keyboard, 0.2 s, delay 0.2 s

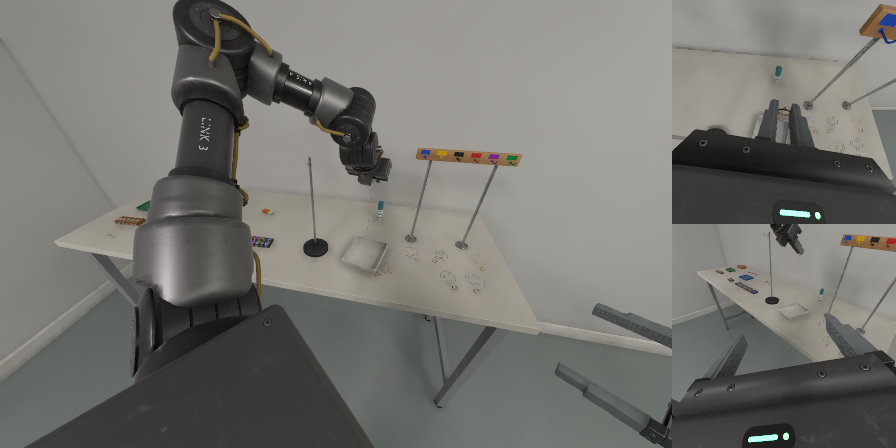R 349 314 155, -53 22 82, 78 -26 57, 110. L 116 287 636, 31 64 70, 91 1 -41, 16. Camera 607, 0 59 81, 100 0 0

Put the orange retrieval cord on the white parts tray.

R> f17 w1 L> f17 x16
